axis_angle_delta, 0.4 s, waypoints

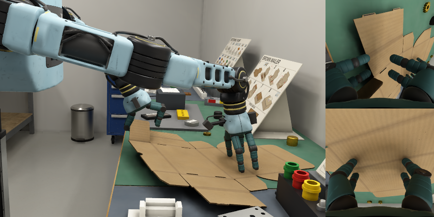R 619 -39 21, 22 0 -98, 0 100 0, 97, tips 18 -57 132, 19 56 132, -19 59 131, -19 -59 131. L 378 108 50, 48 -3 -87, 88 1 48, 35, tips 19 26 110, 19 -25 110, -19 -26 111, -19 26 110. Base. Camera 315 -925 357, 9 97 -22, 100 -8 4

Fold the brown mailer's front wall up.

right position: 0.1 0.1 -0.7; rotation: 0.00 -0.29 -0.96 1.6; gripper: 10.1; thumb: 0.1 -0.1 0.0; index: 0.0 0.3 -0.1; middle: 0.0 0.0 0.0; ring: 0.0 0.0 0.0
left position: 0.9 2.7 6.8; rotation: -0.24 0.97 0.02 15.6; gripper: 3.9; thumb: 0.0 0.2 0.2; index: 0.0 -0.2 0.2; middle: 0.0 0.0 0.0; ring: 0.0 0.2 0.2
base: 0.0 0.0 0.0
